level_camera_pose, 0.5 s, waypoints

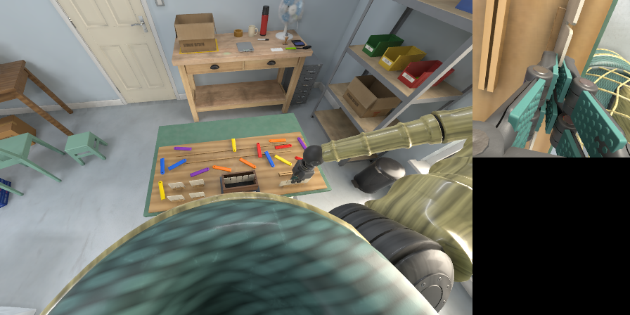R 319 768 364, -1 100 0, 14 0 -99, 2. Base. Head -15 57. Camera 848, 0 83 55, 100 0 0
R580692341499600500514500401002 B500500500 E500500

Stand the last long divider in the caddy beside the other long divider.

R577676341500600500514500401000
